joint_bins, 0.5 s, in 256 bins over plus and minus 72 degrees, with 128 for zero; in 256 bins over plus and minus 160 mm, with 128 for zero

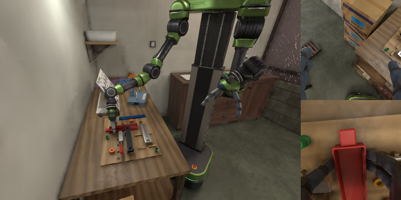R joints 15 33 47 40 -67 102, 674 -318 28, 0 0 -100, -63 -78 0, 47, tips 0 -33 145, 12 31 147, -12 32 147. L joints 18 -2 138 52 -104 85, 502 240 312, 64 0 -77, 0 -100 0, 126, tips 0 75 145, 12 -74 147, -12 -74 147. Torso joints 699. Base. Camera 1124 301 618, -72 -52 -45, -60 80 2

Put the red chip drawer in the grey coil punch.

128 126 135 127 124 131 58 128 149 119 128 110 122 128 110 122 128 128 128 128 128 128 255 128 128 128 128 128 128 128 128 128 128 128 128 128
